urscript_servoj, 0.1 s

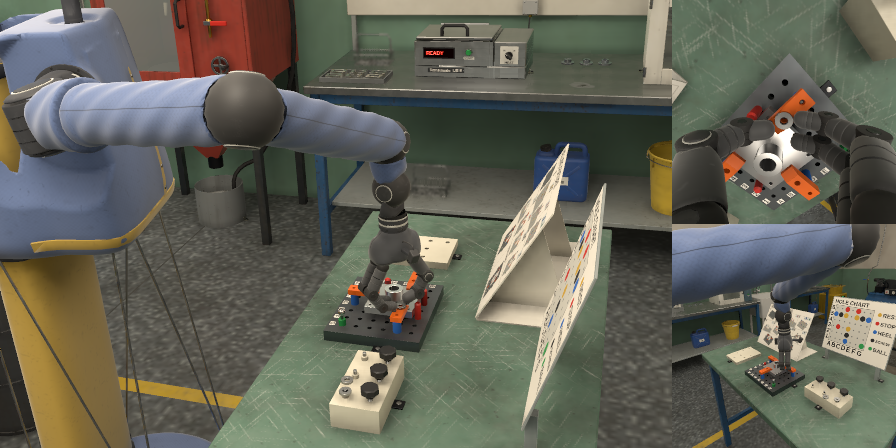R joints 104 34 -120 106 -66 3 -51, 745 -188 66, 2 -2 -100, -85 -52 -1, 20, tips 0 -23 159, 15 20 160, -15 19 160. Torso joints 749. Base. Camera 871 -1678 945, -15 90 -42, 99 14 -6
servoj([1.8099, 0.5904, -2.0972, 1.8503, -1.1578, 0.0489, -0.8934])
rq_move(222)
set_thumb([0.000, -0.023, 0.159])
set_index([0.015, 0.020, 0.160])
set_middle([-0.015, 0.019, 0.160])
set_torso([0.749])
set_base([0.000, 0.000, 0.0000])

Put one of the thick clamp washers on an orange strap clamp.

servoj([1.8294, 0.6008, -2.0895, 1.8622, -1.1722, 0.0645, -0.9015])
rq_move(220)
set_thumb([0.000, -0.022, 0.159])
set_middle([-0.015, 0.020, 0.160])
